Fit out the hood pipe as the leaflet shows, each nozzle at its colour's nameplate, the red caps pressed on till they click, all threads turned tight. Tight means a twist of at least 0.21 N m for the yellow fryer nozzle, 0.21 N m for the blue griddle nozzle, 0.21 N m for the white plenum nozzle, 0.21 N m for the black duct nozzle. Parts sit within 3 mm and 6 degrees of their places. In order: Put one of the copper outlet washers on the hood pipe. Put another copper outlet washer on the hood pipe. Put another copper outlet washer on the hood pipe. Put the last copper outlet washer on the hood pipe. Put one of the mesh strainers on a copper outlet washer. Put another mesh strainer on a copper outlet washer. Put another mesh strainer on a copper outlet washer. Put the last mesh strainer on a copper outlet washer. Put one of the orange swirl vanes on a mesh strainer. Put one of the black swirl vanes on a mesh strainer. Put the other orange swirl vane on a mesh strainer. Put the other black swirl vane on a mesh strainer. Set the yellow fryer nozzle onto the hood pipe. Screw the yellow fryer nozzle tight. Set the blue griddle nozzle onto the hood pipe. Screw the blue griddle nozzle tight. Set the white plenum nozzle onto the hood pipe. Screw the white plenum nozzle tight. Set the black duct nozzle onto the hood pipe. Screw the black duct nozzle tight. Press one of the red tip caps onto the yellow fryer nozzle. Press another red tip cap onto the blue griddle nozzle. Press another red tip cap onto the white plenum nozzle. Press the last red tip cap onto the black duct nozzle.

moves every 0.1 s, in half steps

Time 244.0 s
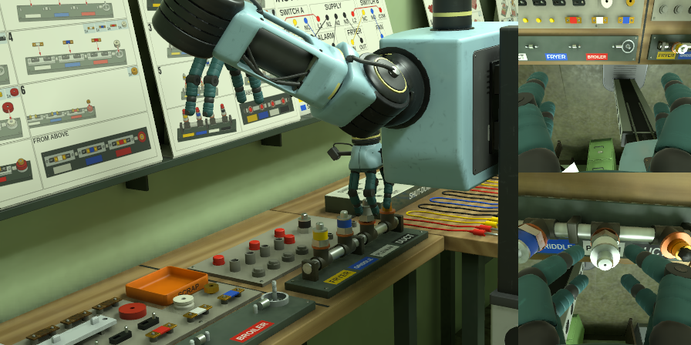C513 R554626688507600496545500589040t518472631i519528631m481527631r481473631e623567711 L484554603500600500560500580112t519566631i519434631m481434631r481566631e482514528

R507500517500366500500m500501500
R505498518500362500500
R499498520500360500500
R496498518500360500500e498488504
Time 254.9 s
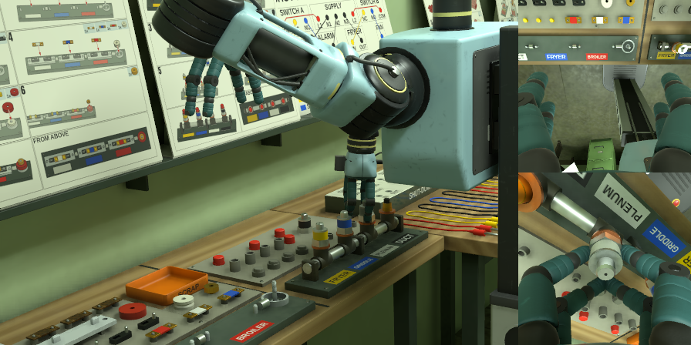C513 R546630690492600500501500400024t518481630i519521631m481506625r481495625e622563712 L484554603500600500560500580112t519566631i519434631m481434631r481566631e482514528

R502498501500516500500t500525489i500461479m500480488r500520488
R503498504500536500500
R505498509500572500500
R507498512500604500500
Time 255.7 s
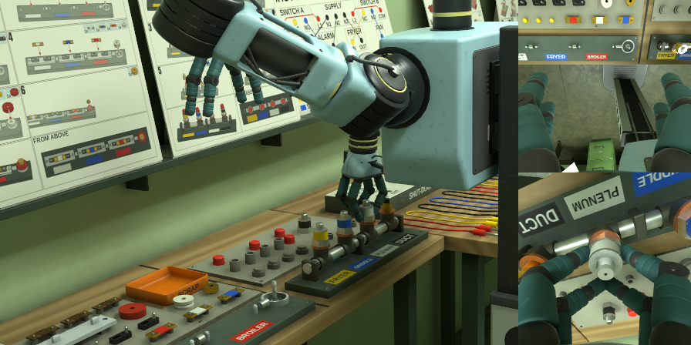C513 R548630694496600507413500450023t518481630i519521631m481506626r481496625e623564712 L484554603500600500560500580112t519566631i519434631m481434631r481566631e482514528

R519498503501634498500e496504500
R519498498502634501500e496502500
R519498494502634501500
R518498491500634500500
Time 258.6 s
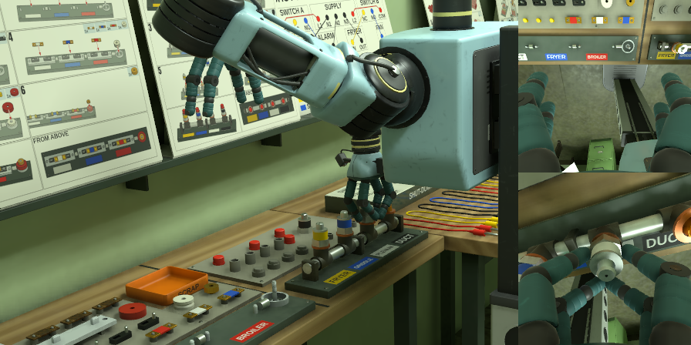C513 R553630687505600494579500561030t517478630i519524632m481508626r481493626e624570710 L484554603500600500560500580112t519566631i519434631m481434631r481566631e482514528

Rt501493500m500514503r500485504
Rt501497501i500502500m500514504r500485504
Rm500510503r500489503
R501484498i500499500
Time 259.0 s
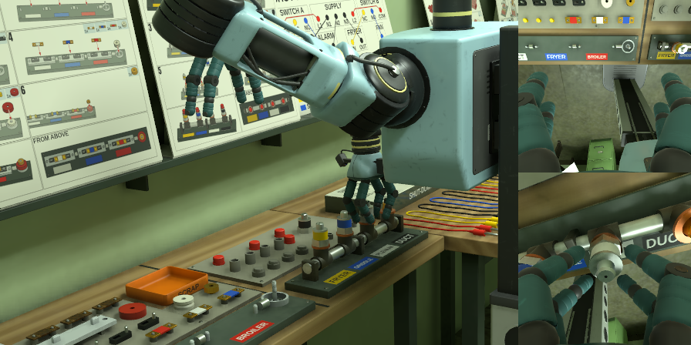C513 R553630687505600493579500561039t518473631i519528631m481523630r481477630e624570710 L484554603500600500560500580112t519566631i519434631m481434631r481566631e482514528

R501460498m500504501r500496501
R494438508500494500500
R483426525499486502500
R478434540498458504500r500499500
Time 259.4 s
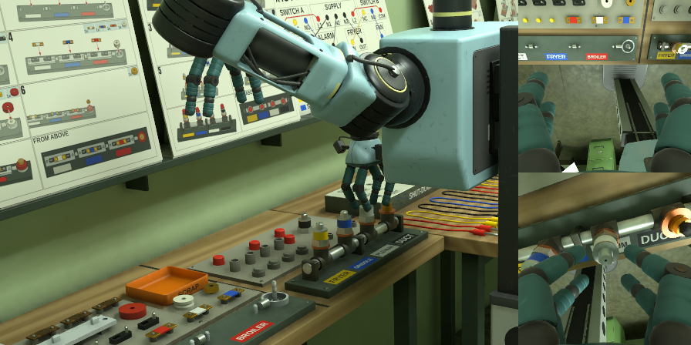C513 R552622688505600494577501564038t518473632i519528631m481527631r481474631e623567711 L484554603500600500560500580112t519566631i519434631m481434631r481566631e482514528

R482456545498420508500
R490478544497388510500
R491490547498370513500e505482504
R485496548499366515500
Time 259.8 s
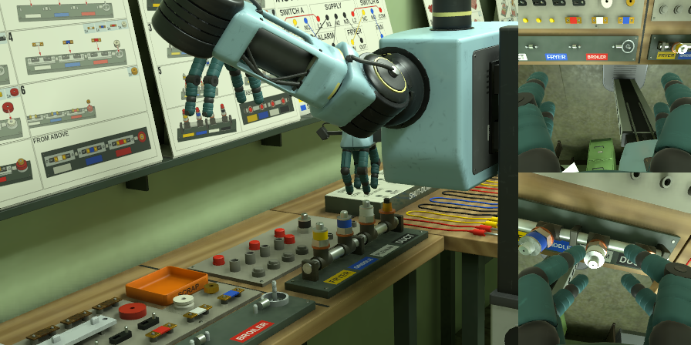C513 R549616697503600494530505595038t518473632i519528631m481527631r481473631e623565712 L484554603500600500560500580112t519566631i519434631m481434631r481566631e482514528

R478496554502364514500
R471498555502364514500
R465500558505362513500
R458500558505362513500
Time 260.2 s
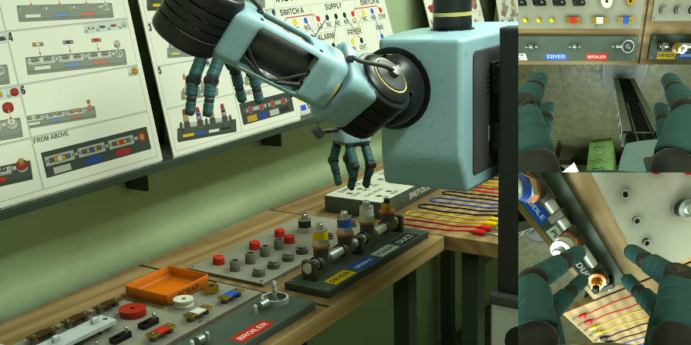C513 R544616706499600495450504587038t518473632i519528631m481527631r481473631e621564713 L484554603500600500560500580112t519566631i519434631m481434631r481566631e482514528

R455500556507364512500
R450498551509364513500
R449498549509364513500e458500504
R449500540512362512500e458498504
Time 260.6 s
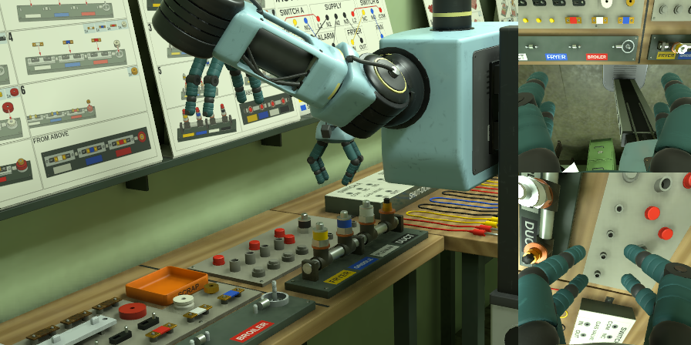C513 R535616716495600496403496522038t518473632i519528631m481527631r481473631e614565713 L484554603500600500560500580112t519566631i519434631m481434631r481566631e482514528

R453500533513362511500
R456500525514364512500
R459502520514364512500
R463504511517364511500
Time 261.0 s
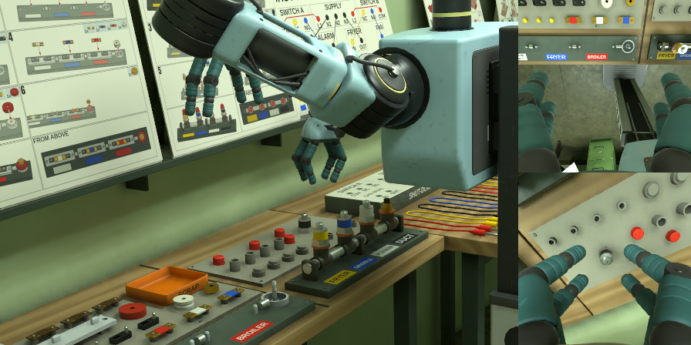C513 R527616722491600497418491443038t518473632i519528631m481527631r481473631e608565714 L484554603500600500560500580112t519566631i519434631m481434631r481566631e482514528

R470506507517364511500
R471510508518370509500
R471518513518380509500
R467538522514408507500e469506496
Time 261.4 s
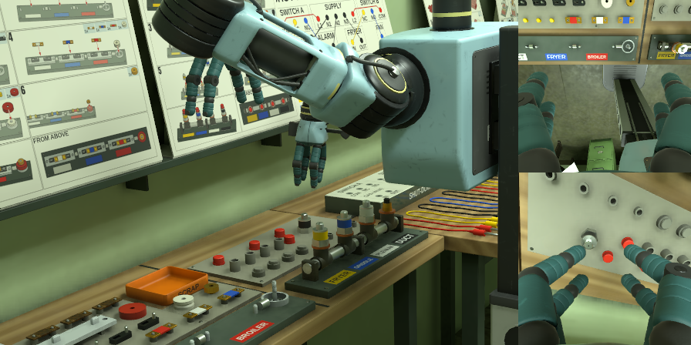C513 R521618724488599498483496402038t518473632i519528631m481527631r481473631e604566713 L484554603500600500560500580112t519566631i519434631m481434631r481566631e482514528

R463564535509446504500
R466578537
R475578528
R486558515
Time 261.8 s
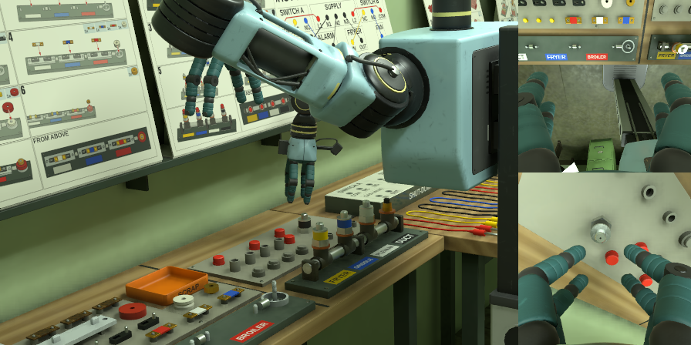C513 R515630730487599498507499400038t518473632i519528631m481527631r481473631e597569711 L484554603500600500560500580112t519566631i519434631m481434631r481566631e482514528

R496532505
hold
hold
hold
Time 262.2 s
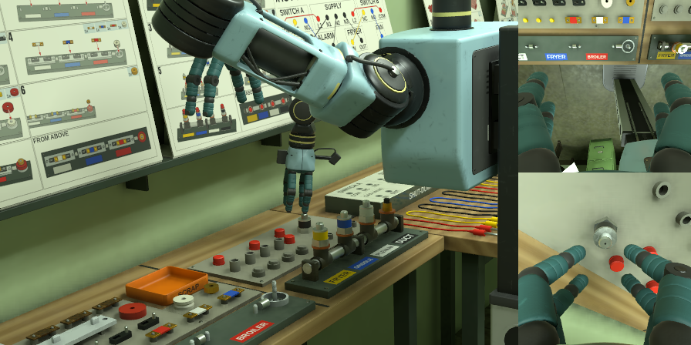C513 R514634730486599499507500400038t518473632i519528631m481527631r481473631e596570711 L484554603500600500560500580112t519566631i519434631m481434631r481566631e482514528

hold
R501518498
R501536498
R501548498
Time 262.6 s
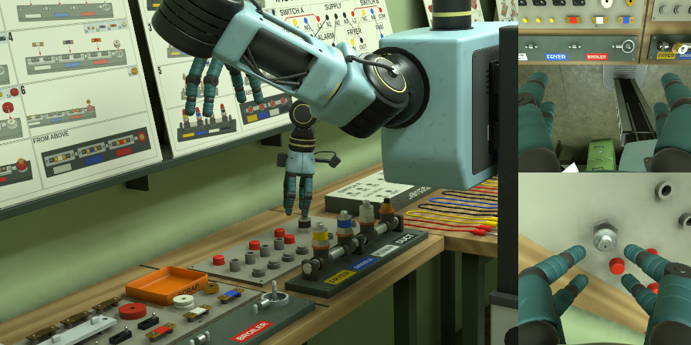C513 R514637730486599499507500400038t518473632i519528631m481527631r481473631e595571710 L484554603500600500560500580112t519566631i519434631m481434631r481566631e482514528

R502544501
R503530499
hold
hold
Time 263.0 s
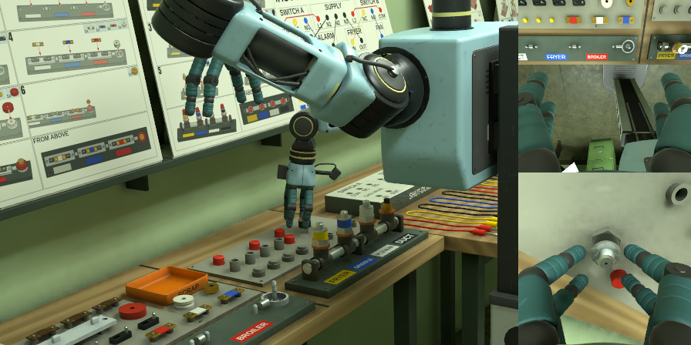C513 R514643730486599499507500400038t518473632i519528631m481527631r481473631e594574709 L484554603500600500560500580112t519566631i519434631m481434631r481566631e482514528

hold
Rt501506500i500493500m500494500r500506500
Ri500489500m500490500r500510500
Rt500506500i500494500m500495500r500505500
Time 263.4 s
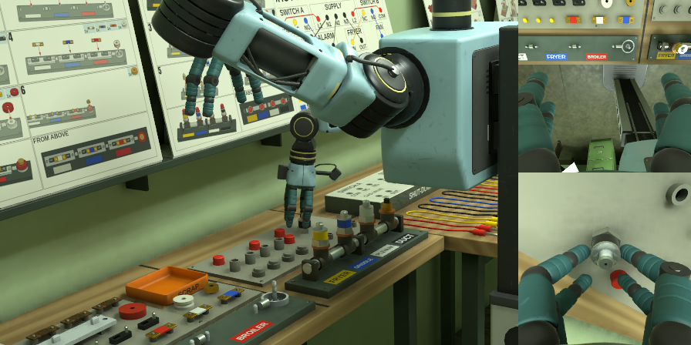C513 R514643730486599499507500400029t519477632i519523631m481523631r481477631e594574709 L484554603500600500560500580112t519566631i519434631m481434631r481566631e482514528

Rt500506500i500499500m500495500r500505500
Rt500504499i500495498m500496499r500504499
Rt500508497i500486495m500489496r500511496
Rt500511495i500478492m500483493r500516493
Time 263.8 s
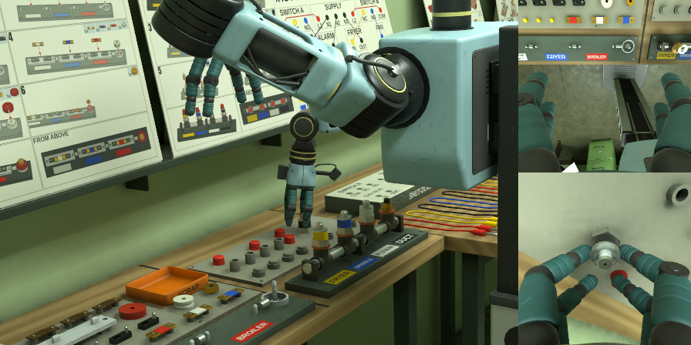C513 R514643731486599499507500400024t519481631i519520631m481513629r481486629e594574709 L484554603500600500560500580112t519566631i519434631m481434631r481566631e482514528

R501498498t500512495i500478492r500515494
Rt500514496i500478492m500489496r500511496
Rt500514496m500494498r500506498
hold
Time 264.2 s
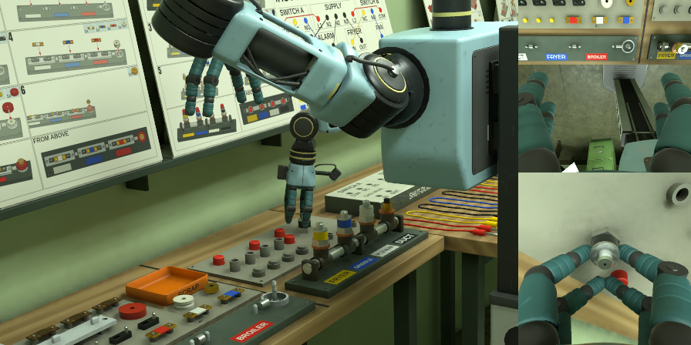C513 R514643730486599499507500400023t519481631i519520631m481506627r481494627e594574709 L484554603500600500560500580112t519566631i519434631m481434631r481566631e482514528

Rt500512495i500480492m500495498r500504498
Rt500511496i500482493m500498499r500502499
Rt500509497i500484495m500499500r500501500
Rr500501500
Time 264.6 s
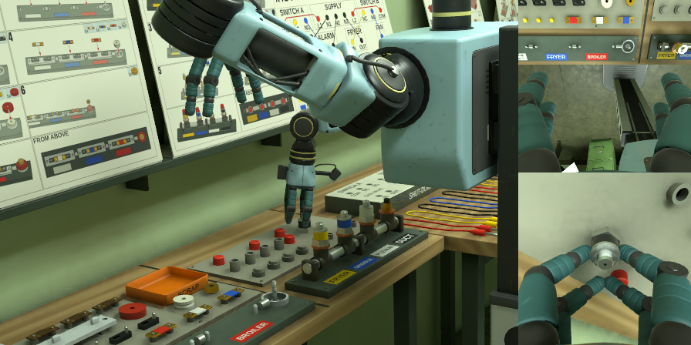C513 R514643730486599499507500400023t519481631i519520631m481507627r481493627e594574709 L484554603500600500560500580112t519566631i519434631m481434631r481566631e482514528

R501484498m500499500r500501500
R501462498i500484495r500501500
R504432497t500508498i500485495m500500499
R507404495r500500499
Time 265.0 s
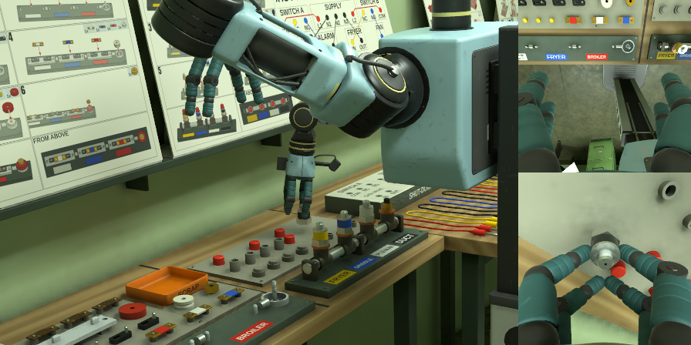C513 R514636730486599499507500400023t519481631i519520632m481507627r481493628e595572710 L484554603500600500560500580112t519566631i519434631m481434631r481566631e482514528

R516388490i500486495m500501500r500499500
R523380485e529454519
R545392475500502500500i500486495
R573416465498508499500t500509497i500485495m500499500r500501500
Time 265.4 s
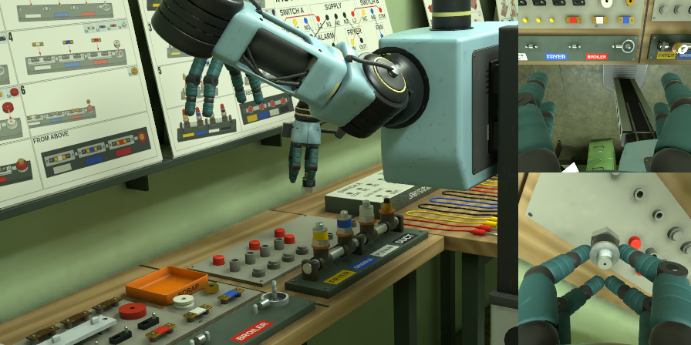C513 R519617728485599500506501400023t519480631i519520631m481508627r481492627e601565713 L484554603500600500560500580112t519566631i519434631m481434631r481566631e482514528

R596446454498512499500
R610470447498516499500
R619488444499516497500
R620496445497516496500
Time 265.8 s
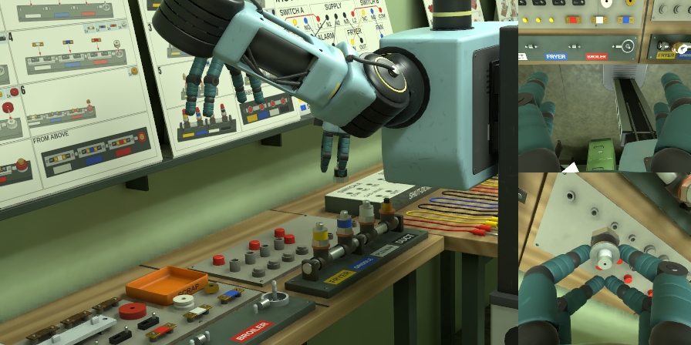C513 R538611719485599502496502400023t519481631i519520631m481507627r481492627e620560714 L485554603500600500560500580112t519566631i519434631m481434631r481566631e482514528

R616504445497516496500
R612512448496516498500
R594524455496514498500t500508497i500486495m500501500r500499500
R568536466
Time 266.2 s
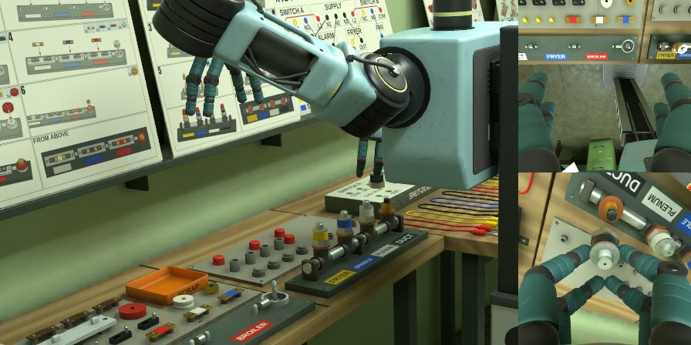C513 R556614711485599503488501401023t519481631i519520631m481508627r481492628e639552708 L485554603500600500560500580112t519566631i519434631m481434631r481566631e482514528

R539536479
R519524489t500510497i500484494m500498499r500502499
Rt500511497i500481493m500495498r500505498
Ri500480493m500494498r500505498
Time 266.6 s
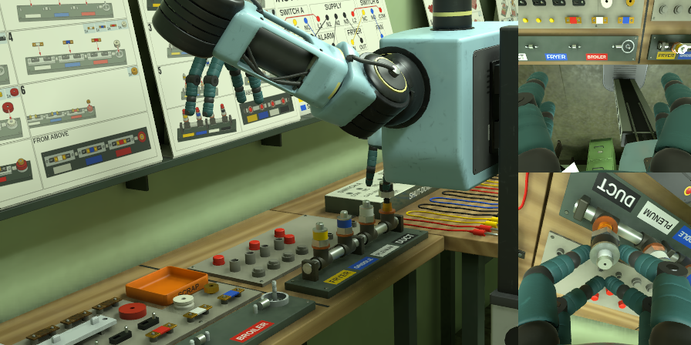C513 R559618709486599502487500401023t519481631i519520631m481507627r481493627e642550707 L484554603500600500560500580112t519566631i519434631m481434631r481566631e482514528

Rt500512496
Rt500511496i500482493m500497499r500503499
Rt500510497i500484494m500499500r500501500
R504504497i500485494m500500499
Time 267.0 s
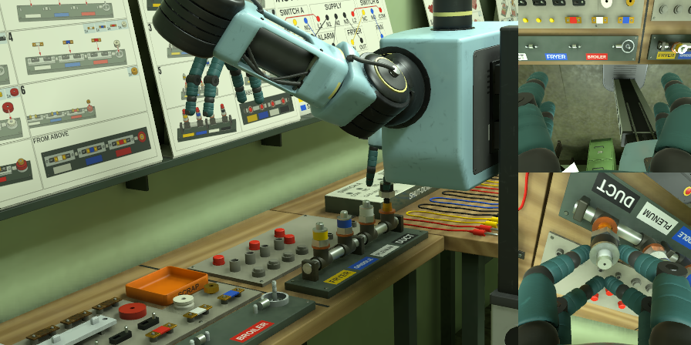C513 R559618709486599502487500401023t519480631i519520631m481506627r481493627e642550707 L484554603500600500560500580112t519566631i519434631m481434631r481566631e482514528

R504510497i500485495m500501500r500501500
R504520497t500509498i500486495r500500499
R501526498
R501522498
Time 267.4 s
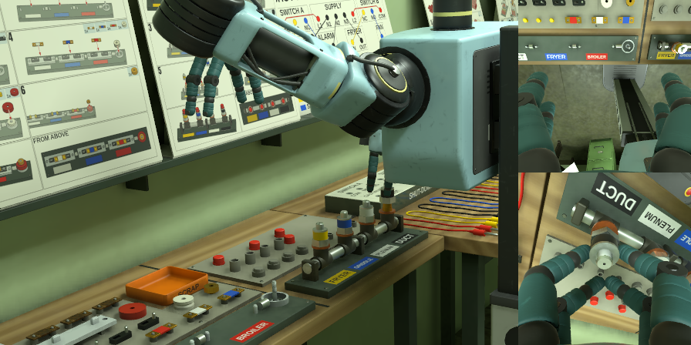C513 R559622709486599501487500401023t519480632i519520631m481508627r481492627e642551707 L484554603500600500560500580112t519566631i519434631m481434631r481566631e482514528

Rt500509497r500500501
Rt500508497r500499501
Ri499487496m500501501
hold
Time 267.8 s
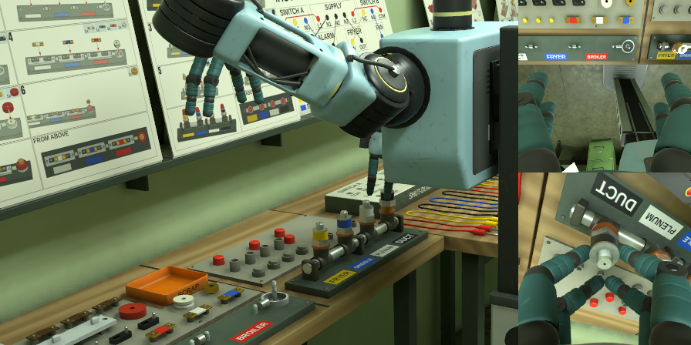C513 R559623709486599501487500401023t519480631i519520631m481508628r481492628e642551707 L484554603500600500560500580112t519566631i519434631m481434631r481566631e482514528

Ri499486495
R501500498t500509497i499485494m500499499r500501499
R501506498i499485495m500498499
R501510498
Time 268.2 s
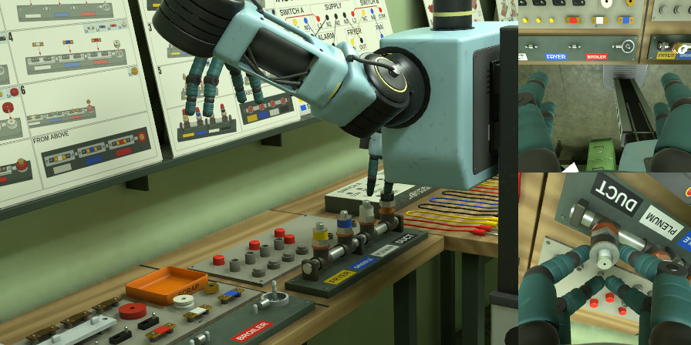C513 R559624709486599502487500401023t519480631i519520631m481508627r481492627e641551707 L484554603500600500560500580112t519566631i519434631m481434631r481566631e482514528

R501512498t500510497i499484494m500498499r500502500
hold
hold
hold
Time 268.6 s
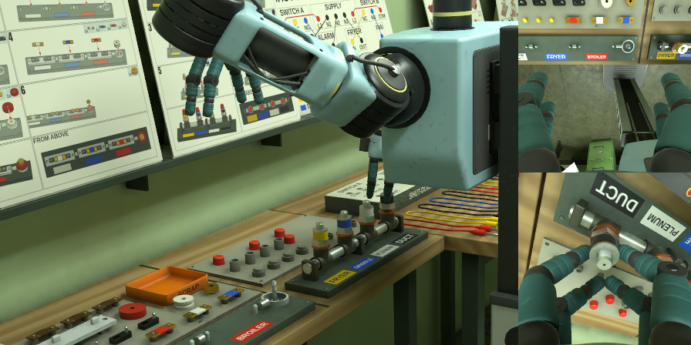C513 R559625709486599502487500401023t519480631i519519631m481507627r481493627e641552707 L484554603500600500560500580112t519566631i519434631m481434631r481566631e482514528

R503502504500546500500
R505502509500592500500t500509497i499485495m500499500r500500499
R509502513500626500500
R512500512502636501500
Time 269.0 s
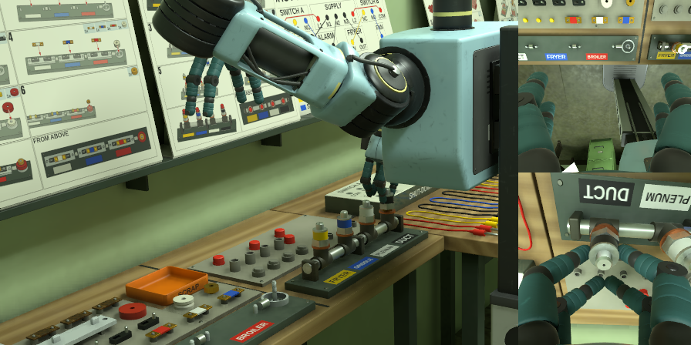C513 R560625711488599507448500415023t519480631i519519631m481507627r481493627e641552707 L484554603500600500560500580112t519566631i519434631m481434631r481566631e482514528

R513500509502638501500
R514500507502638501500t500511497i499483494m500498499r500503499
R516502503500640500500i499483494m500497499
R518502500500640500500t500512496m500497498
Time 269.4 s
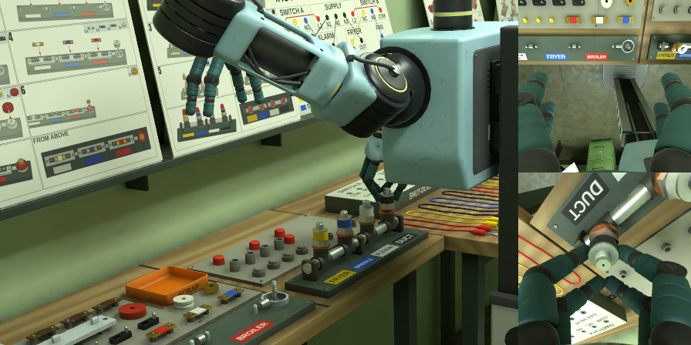C513 R563625713499599514400500491023t518480631i519519631m481507627r481493627e639554708 L485554603500600500560500580112t519566631i519434631m481434631r481566631e482514528

R518502495500640500500
R517500493502638501500i499484494m500498499e486508506
R514500489502638501500e486504506
R513500486500640500500i499483494m500497499r500503499
